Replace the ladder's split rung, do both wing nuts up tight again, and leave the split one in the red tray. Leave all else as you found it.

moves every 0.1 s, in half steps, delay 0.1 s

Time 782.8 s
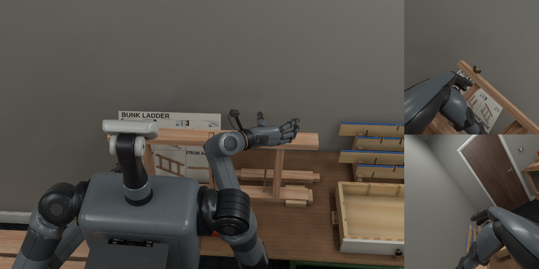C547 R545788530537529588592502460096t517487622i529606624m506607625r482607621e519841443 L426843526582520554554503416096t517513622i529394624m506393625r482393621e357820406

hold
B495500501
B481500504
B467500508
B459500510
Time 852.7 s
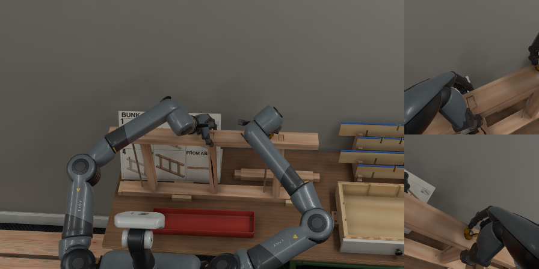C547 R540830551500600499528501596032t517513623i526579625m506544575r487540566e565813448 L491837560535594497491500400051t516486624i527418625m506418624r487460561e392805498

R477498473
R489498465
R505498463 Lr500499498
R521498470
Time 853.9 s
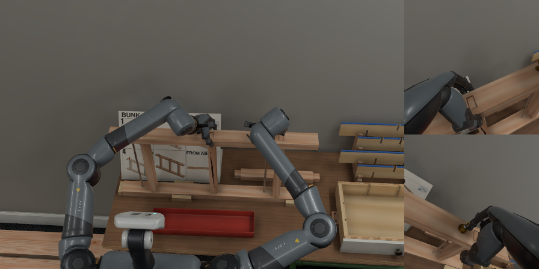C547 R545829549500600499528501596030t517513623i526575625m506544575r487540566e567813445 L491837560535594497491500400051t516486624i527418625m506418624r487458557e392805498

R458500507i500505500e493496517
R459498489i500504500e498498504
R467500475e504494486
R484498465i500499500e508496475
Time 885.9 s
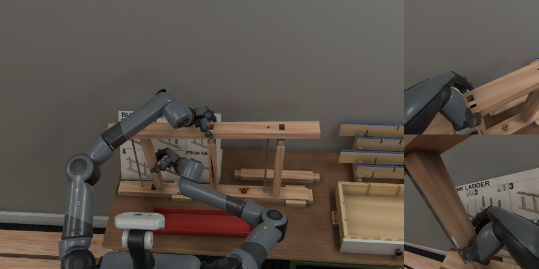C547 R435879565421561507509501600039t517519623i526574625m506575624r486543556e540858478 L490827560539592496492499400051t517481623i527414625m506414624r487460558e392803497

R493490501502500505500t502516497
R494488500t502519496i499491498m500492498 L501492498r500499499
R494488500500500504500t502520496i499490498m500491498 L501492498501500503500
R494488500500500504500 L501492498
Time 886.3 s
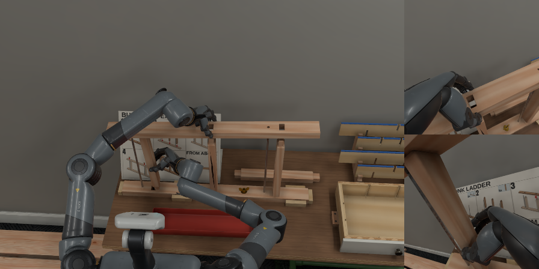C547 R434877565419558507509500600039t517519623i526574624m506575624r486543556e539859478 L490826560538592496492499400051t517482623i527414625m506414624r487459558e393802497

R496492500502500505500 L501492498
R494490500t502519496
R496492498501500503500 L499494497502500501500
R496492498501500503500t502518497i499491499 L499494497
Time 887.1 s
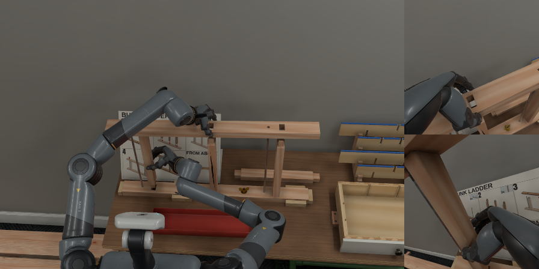C547 R432875565416555507509500600039t517519624i526574625m506575624r486543556e538860478 L490825560536593497492499400051t517482623i527414625m506414624r487458557e394802497

Rt502513498i500493499
Rt502512498m500494499
Rt502513498
Rt502514498
Rm500494498
Rt502513498
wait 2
R502498496 Lt505469491r500499499
R499502497
R499504497 L501496498
R499506497
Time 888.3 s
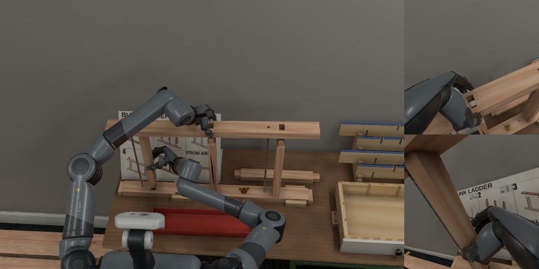C547 R432875565416555507509500600039t517519624i526575625m506575624r486543556e538860478 L490825560536593496492499400051t517482623i527414625m506414624r486457556e394802497

R501508498
R501508498
R499508497
R499508497
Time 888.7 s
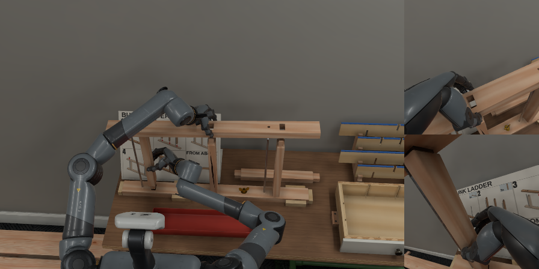C547 R432877565416554507509500600039t517519624i526575625m506575624r486543556e538861478 L491825560536593496492499400051t517482623i527414625m506414624r486457556e394802497

R499508497
R499508497
R499508497
R499510497
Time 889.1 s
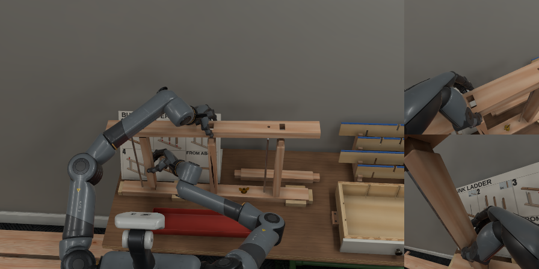C547 R432879565416554508509500600039t517519624i526575625m506575624r486543556e537863477 L491825560536593496492499400051t517482623i527414625m506414624r486457556e394802497

R499496497 L499498497
hold
L499496497
hold
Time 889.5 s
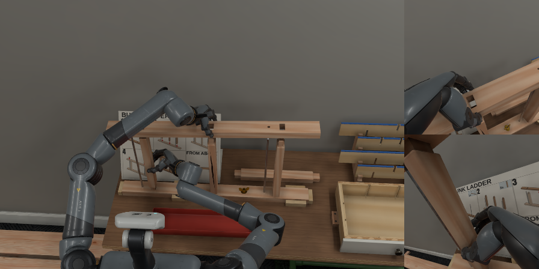C547 R432879565416554507509500600039t517519624i526575625m506575624r486543556e537863477 L491825560536593496492499400051t517482623i527414625m506414624r486457556e394802497

hold
hold
R499498497
R499502497
R499506497 L500492496
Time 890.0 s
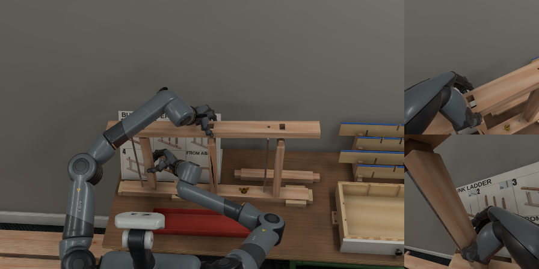C547 R432879565416554508509500600039t517519624i526575625m506575624r486543556e537863477 L491825560536593496492499400051t517482623i527414625m506414624r486457556e394802497

R499508497
R499510497 L499490497501500503500
R499510497
R499510497 L501492498
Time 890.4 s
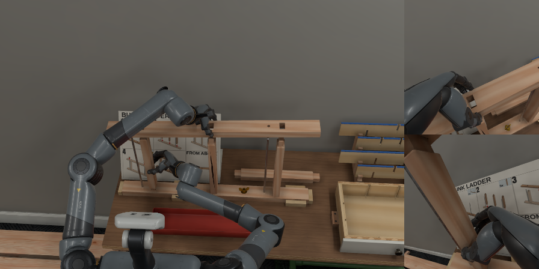C547 R432882565416554507509500600039t517519624i526575625m506575624r486543556e537864477 L491825560535593497492499400051t517482623i527414625m506414624r486457556e394801497

R499510497 L499492497
R499508497 L500492496
R501508498
R501508498
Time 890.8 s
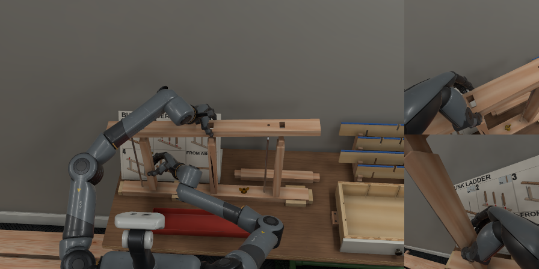C547 R431884565416554507509500600039t517519624i526575625m506575624r486543556e536866476 L491824560535593497492499400051t517482623i527414625m506414625r486457556e395801497

R501508498
R501506498
hold
hold
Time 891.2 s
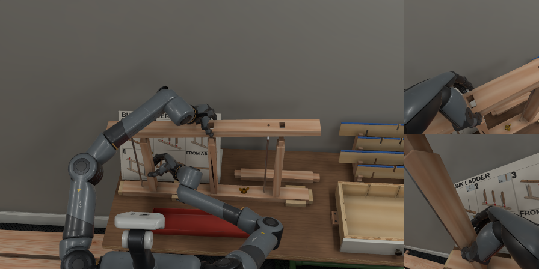C547 R432886565416554508509500600039t518519624i526575625m506575624r486543556e536867476 L491824560535593497492499400051t517482623i527414625m506414625r486457556e395801497

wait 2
L498494499499500502500
L498492499
L499490497501500503500
L499488497
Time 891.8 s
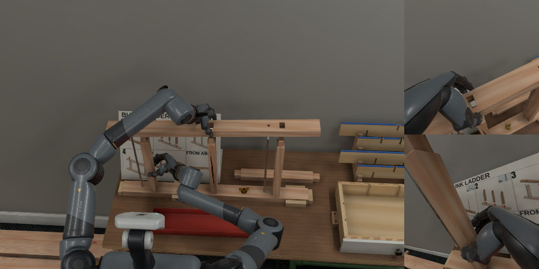C547 R432886565416554508509500600039t518519624i526575625m506575624r486543556e536867476 L491824560535594496492499400051t517482623i527414625m506414625r486457556e395801497

L499486497501500503500
Rt500514498 L501486498500500504500
L500484500500500504500
L498484499501500503500
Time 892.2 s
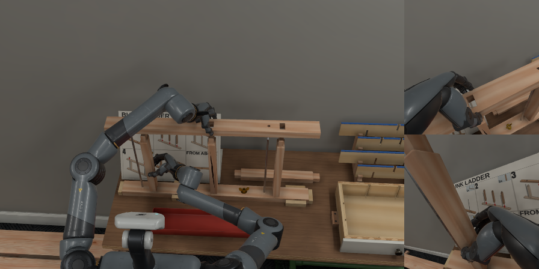C547 R432886565416554508509500600039t518519624i526575625m506575624r486543556e536867476 L491822560532595496492499400051t518482624i527414625m506414625r486457556e397800496

L498486499501500503500
Rt500513498
hold
hold
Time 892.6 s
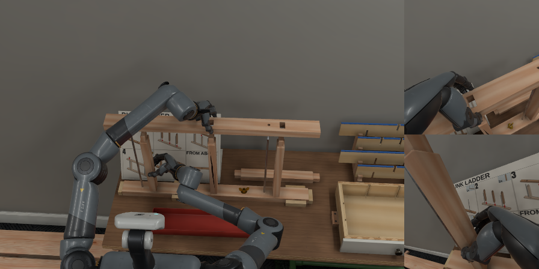C547 R432886565416554508509500600039t517519624i526575625m506575624r486543556e536867476 L491820560531595497492499400051t518482624i527414625m506414625r486457556e398799495

Rt500512498
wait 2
L499494497
L497494497
hold
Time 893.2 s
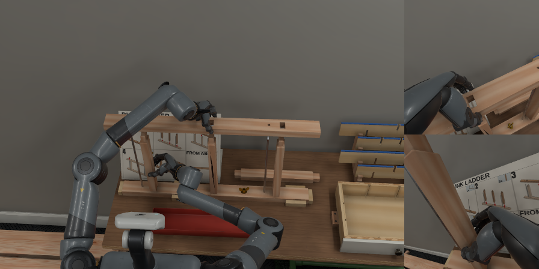C547 R432886565416554508509500600039t517519624i526575625m506575624r486543556e536867476 L491820560530595497492499400051t518482624i527414625m506414625r486457556e398799495

hold
hold
R500498500 Lt503469491
hold
hold
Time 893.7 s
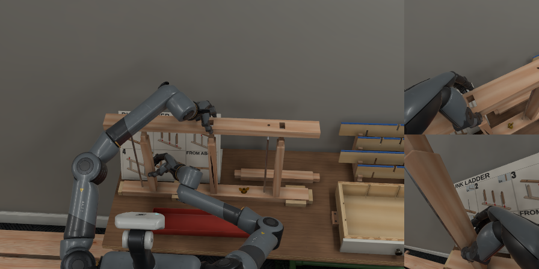C547 R432885565416554508509500600039t517519624i526575625m506575624r486543556e536867476 L490820560530595497492499400051t518482624i527414625m506414625r486457556e398799495

hold
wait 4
Rt500508498i500495499m500496499 L499490497
Rt500502500i500499500m500499500 L499484497
Rt500499500i500501500m500501500 L501474498
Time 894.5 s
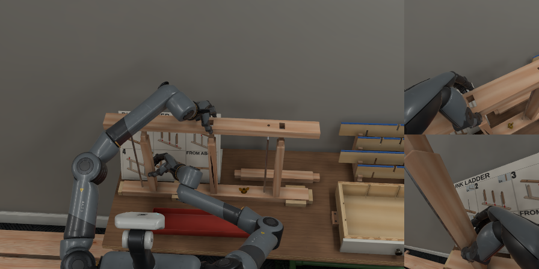C547 R432885565416554507509500600040t517519624i526575625m506575624r486543556e536867476 L490820560530595497492499400051t517482623i527414625m506414625r486457556e398799495

Rt500499500i500502500m500502500 L501466498
R499500497t500499500i500502500m500502500 L499462497
R502500496t500498500i500503500m500503500 L496460498
R512494496t500494500i501506500m500506500r500499502 L498458499
